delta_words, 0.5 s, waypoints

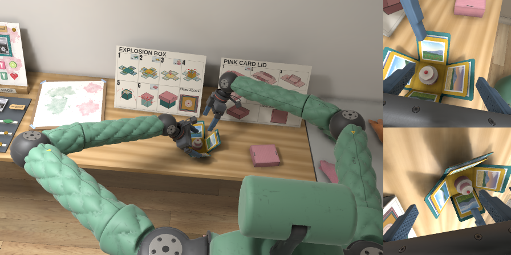R 150 1210 1102, -35 91 -24, 13 -21 -97, 110. L 100 1222 980, 64 74 19, 11 16 -98, 110. Base. Camera 1314, 5 75 66, 100 -6 0

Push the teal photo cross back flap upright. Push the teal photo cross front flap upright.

R left 21 down 32 near 14 tipaway 0 L left 4 down 25 away 1 tipaway 4 cw 1 tipright 10 B500500501
